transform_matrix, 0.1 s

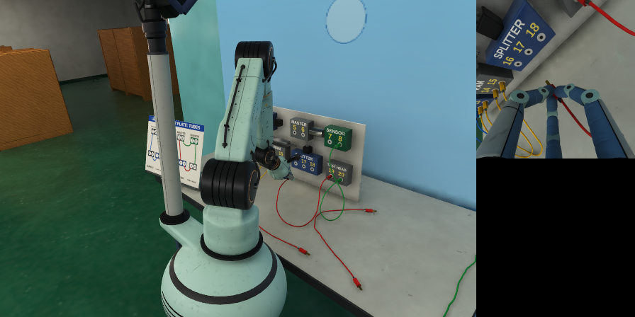R 475 230 112, 71 12 -70, -64 -30 -70, 5, tips 0 -11 146, 8 2 143, -12 0 144. Base. Camera -413 -542 738, 57 71 -41, 76 -65 -7
matrix: 0.292 -0.644 0.707 0.475 -0.946 -0.303 0.115 0.230 0.140 -0.703 -0.698 0.112; gripper: 0.005; thumb: 0.000 -0.011 0.146; index: 0.008 0.002 0.143; middle: -0.012 0.000 0.144
base: 0.000 0.000 0.000

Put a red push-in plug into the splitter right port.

matrix: 0.156 -0.697 0.700 0.502 -0.985 -0.166 0.054 0.216 0.078 -0.698 -0.712 0.124; thumb: 0.000 -0.006 0.144; index: -0.014 -0.004 0.127; middle: 0.010 -0.005 0.130
base: 0.000 0.000 -0.001
